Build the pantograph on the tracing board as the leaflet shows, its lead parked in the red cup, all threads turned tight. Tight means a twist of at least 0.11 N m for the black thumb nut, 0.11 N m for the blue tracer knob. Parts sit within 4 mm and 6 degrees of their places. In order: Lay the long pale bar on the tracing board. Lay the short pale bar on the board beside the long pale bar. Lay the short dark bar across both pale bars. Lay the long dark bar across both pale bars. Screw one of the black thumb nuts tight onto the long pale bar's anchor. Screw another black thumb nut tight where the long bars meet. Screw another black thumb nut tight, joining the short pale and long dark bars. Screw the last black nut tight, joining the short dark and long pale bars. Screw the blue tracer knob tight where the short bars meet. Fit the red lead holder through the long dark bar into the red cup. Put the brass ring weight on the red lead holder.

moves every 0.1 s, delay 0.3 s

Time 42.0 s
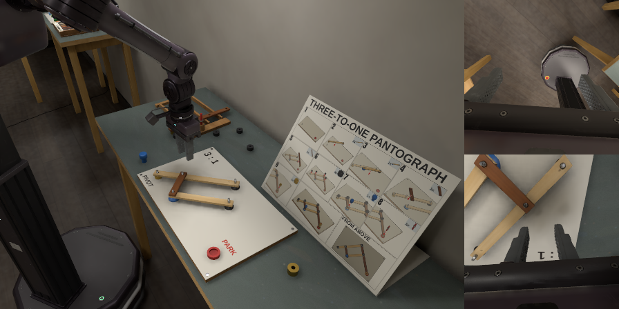C536 R466654466499600499449500586036e435538420 L304588612500600500593500462110e245499571

R508498537500538500500e523511522
R508499537500538500500e523510525
R508498537500539500500
R508498537500539500500
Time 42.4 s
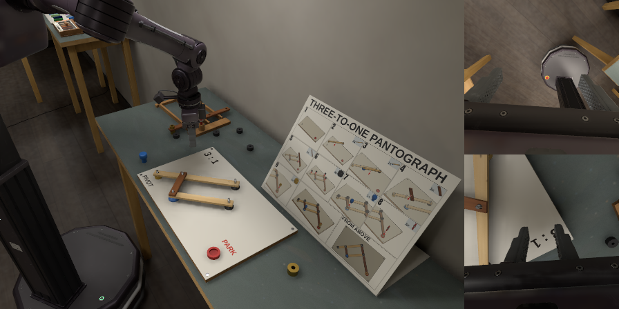C536 R471653485499600500513500599036e444544429 L304587612500600500593500462110e245499570

R508498537500538499500
R508498537500538499500
R508498537501539500500
R508497537501539500500
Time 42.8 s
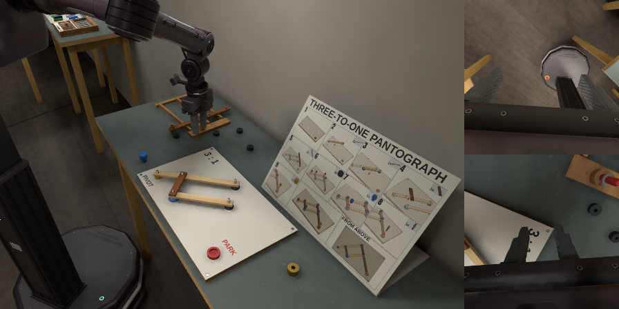C536 R474653500499600500560500580036e454545442 L304587612500600500593500462110e245499570

R508497537500538500500
R507498537500538500500
R507498537500539500500
R508498537500539500500
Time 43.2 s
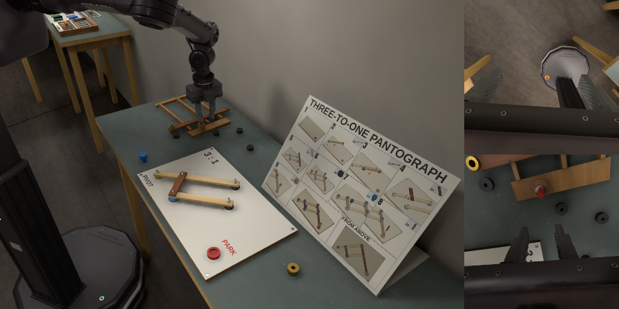C536 R479652518500600500596500528036e461543458 L304587612500600500593500462110e245499570

R508499537500538500500
R508500536500538499500
R508501537500538499500
R507502536501537500500
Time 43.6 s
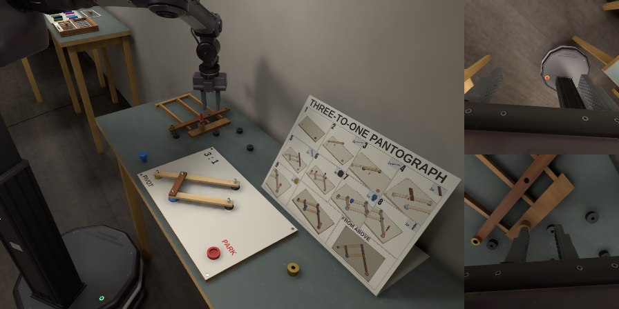C536 R483652535500600500595500470036e465543475 L304587612500600500593500462110e245499570

R506504530501532500500
R505507523500525500500
R503509514500516500500
R500509507501508499500
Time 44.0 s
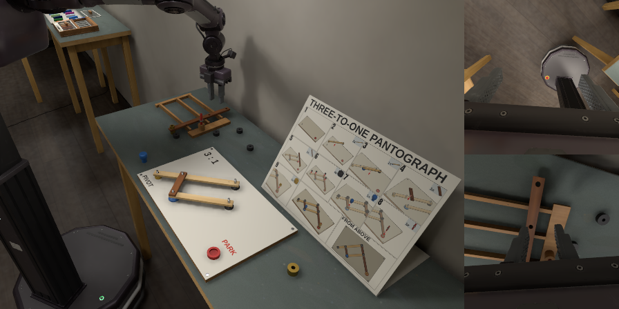C536 R487653551500600500566500425036e464546490 L304587613500600500593500462110e244499570

R500507502501503499500
R499504500500501500500
R499501499
hold
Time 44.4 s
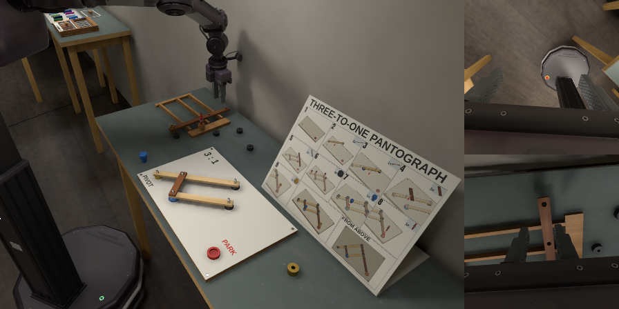C536 R488658555500600500553500415036e463549496 L304587612500600500593500462110e244499570

hold
hold
hold
hold
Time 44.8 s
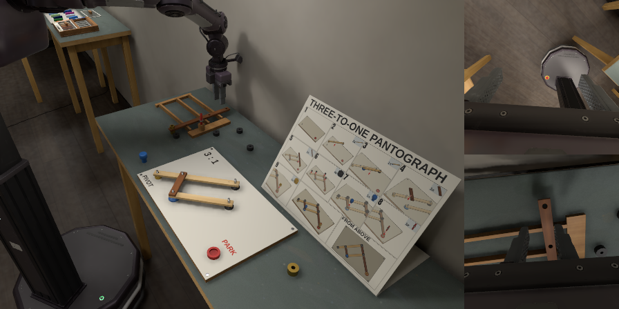C536 R488658555500600500553500415036e463549496 L304587612500600500593500462110e244499570

hold
R499499498
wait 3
R501504497500498500500
R502511496500496500500
R502518496500495500500
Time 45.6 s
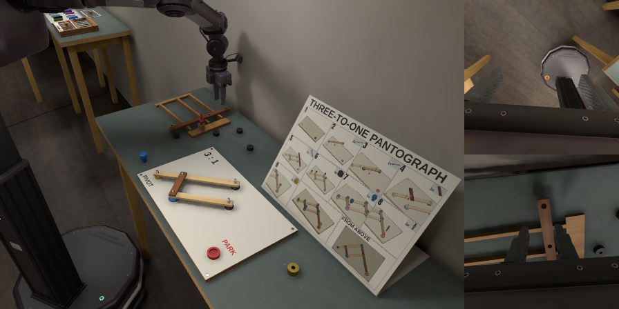C536 R488658555500600500553500415036e463549496 L304587612500600500593500462110e244499570

R501521497500496500500
R500518498
R500512498
R499506499
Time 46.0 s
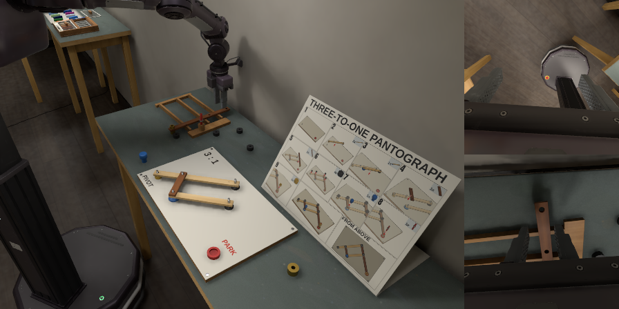C536 R489666554500600500558500419036e462553498 L304587612500600500593500462110e244499570

R498503499
R499500499
hold
R499499499500500499464
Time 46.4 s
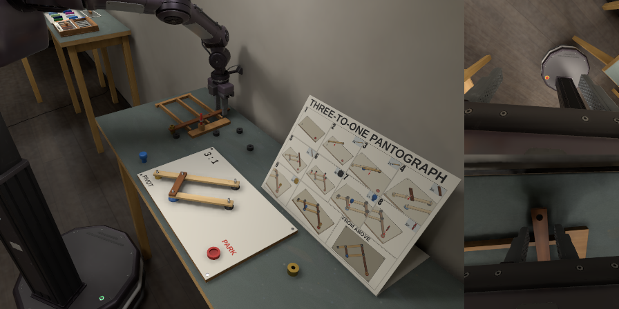C536 R489670553500600500558500419036e461555500 L304587612500600500593500462110e244499570

hold
hold
hold
hold
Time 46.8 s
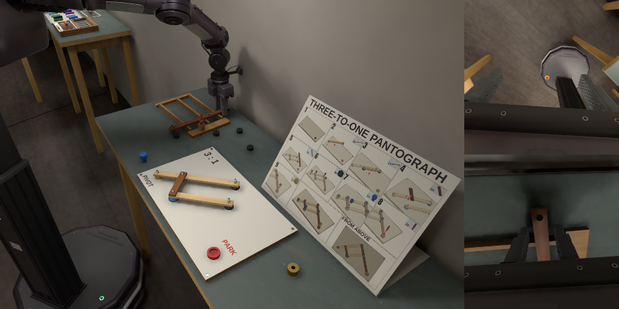C536 R489670553500600500558499419036e461555500 L304587612500600500593500462110e244499570

hold
hold
hold
R499488499
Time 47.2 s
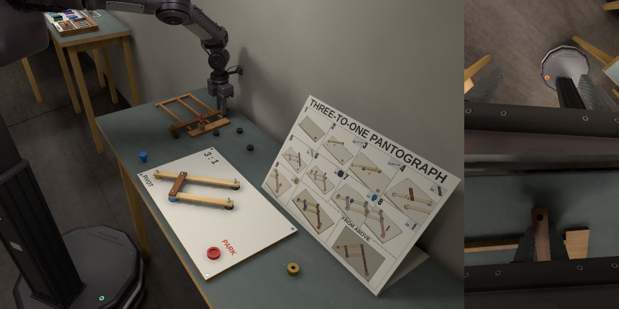C536 R489670553501600500558499419019e461555500 L304587612500600500593500462110e244499570

R499477499
R499467495501499501500
R500461489500498501500
R502461476500496500500e507480472
R502466464500494500500e506483463
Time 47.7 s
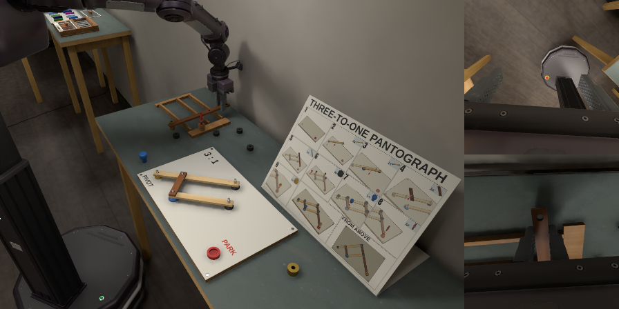C536 R489661553501600500559500419019e463551495 L304588613500600500593500462110e244499570

R503476454500493500500e503487457
R504485450500492500500e498493456
R504492448499491501500
R504496447499490501500
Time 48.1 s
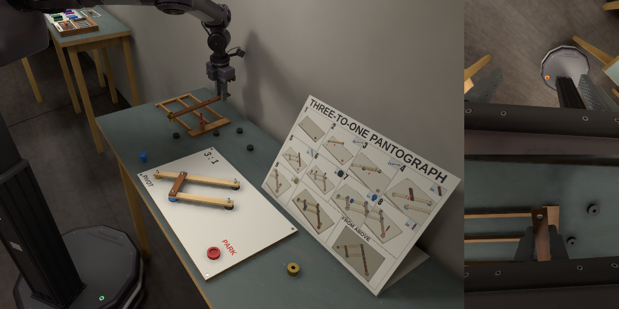C536 R491647539501600501565500424019e465543477 L304587612500600500593500462110e244499570

R504497448500490500500
R504498447500491500500
R504498447499491500500
R504498447499491500500e483503467
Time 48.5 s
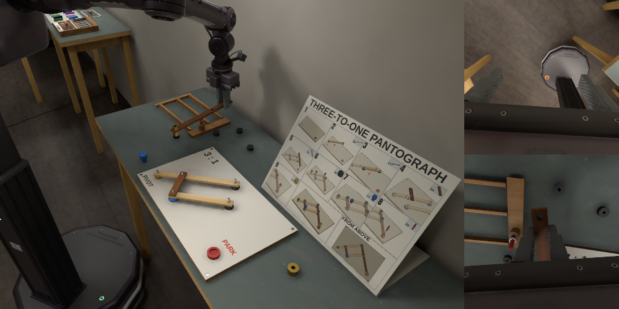C536 R494645513500600501577500436019e461543457 L304587612500600500593500462110e245499570

R504498447500491500500
R504498448500491500500
R504498447500491500500
R504498447500491500500
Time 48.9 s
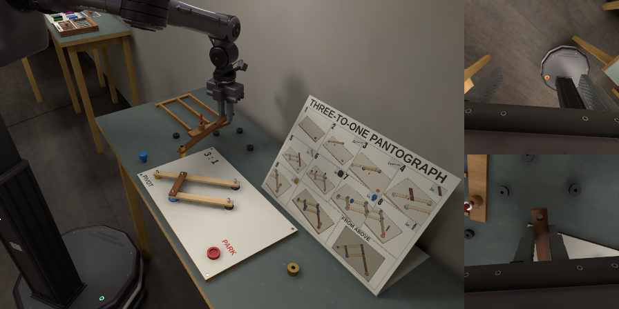C536 R496645490500600501585500448019e453543440 L304587612500600500593500462110e245499570

R504498447499491500500e484497481
R504499447499491500500e485498483
R504502448500491500500
R504505448500491500500
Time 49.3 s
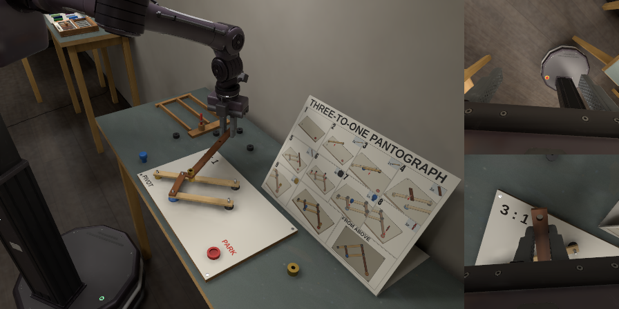C536 R498644469500600500591500459019e445541429 L304587612500600500593500462110e245499570

R503513451499491499500
R503521455499492499500
R502525468500494500500
R501525482500497500500
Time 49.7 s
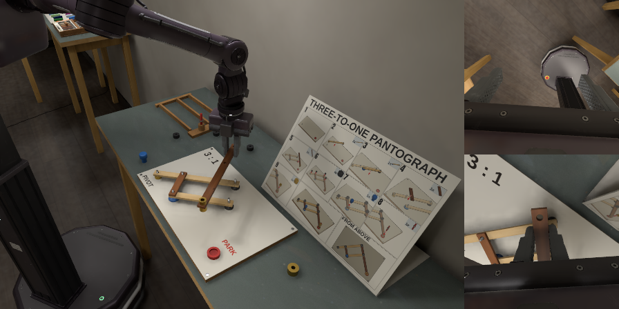C536 R500649445500600500596500473019e440539425 L304587612500600500593500462110e245499570

R500520493e507510506
R499514498e503510504
R498508499e504506503
R498504499
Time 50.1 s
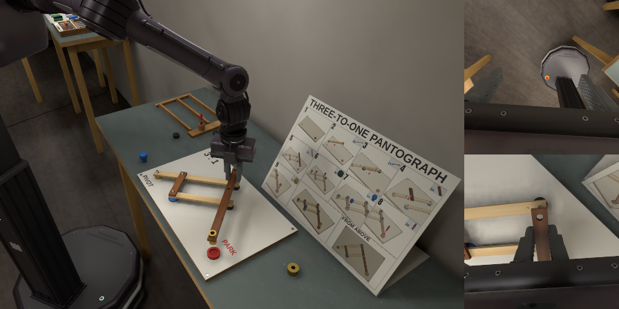C536 R501659438500600501597500477019e443542427 L304587612500600500593500462110e245499570

hold
hold
hold
R499499500500499500500
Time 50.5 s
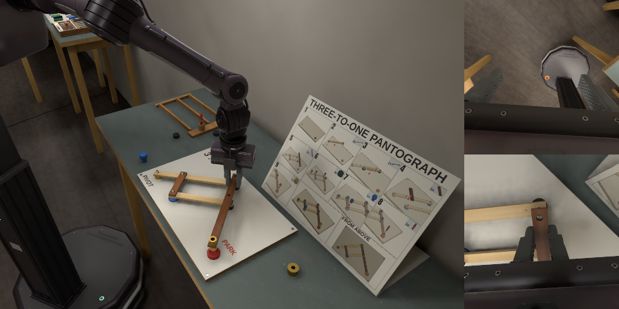C536 R501661437500600501597500477019e443544428 L304587612500600500593500462110e245499571

R499499500499499500500
R498498500495500500500
R498498501492500501500
R498500501494500501500
R499503501
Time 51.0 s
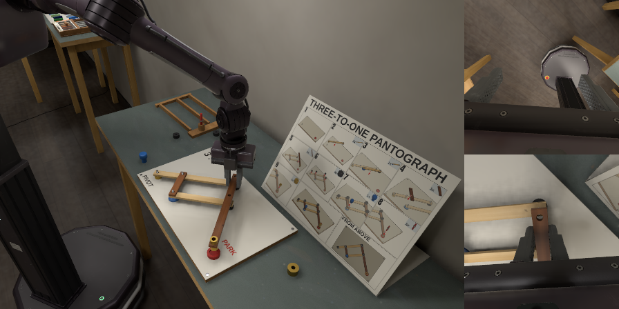C536 R501661438500600496597499478019e444543428 L304587612500600500593500462110e245499571

R498503499
R499502498
R499501498
R498500498
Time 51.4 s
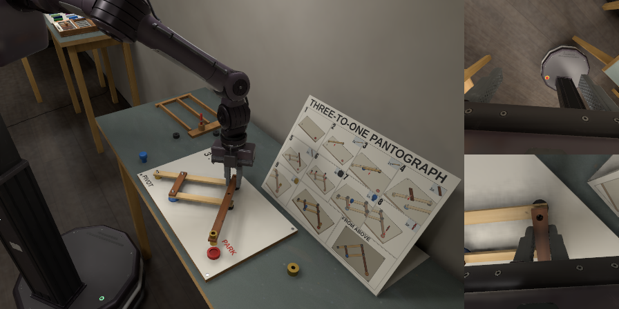C536 R501663438499600493598499478019e446544431 L304587612500600500593500462110e245499570

hold
hold
R499500500504499499500
R499502500508499498500
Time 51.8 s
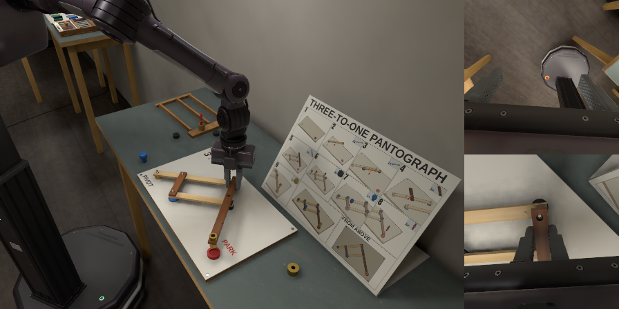C536 R500663437499600493597499478019e446544431 L304587612500600500593500462110e245499570

hold
hold
R499499500
hold
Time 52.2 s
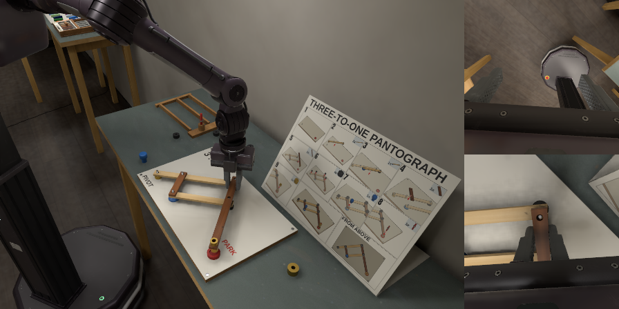C536 R501664437501600500598499479019e444544429 L304587612500600500593500462110e245499570

R499499500500501500500
hold
R498499500501501500500
R498501500
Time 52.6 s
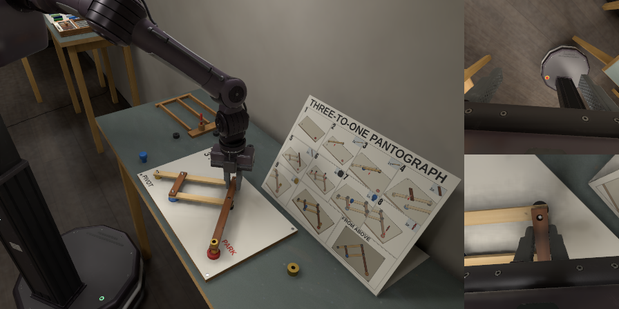C536 R501664438501600500598499478019e444544429 L304587612500600500593500462110e245499571

R499502499
R499502499
hold
R499500499
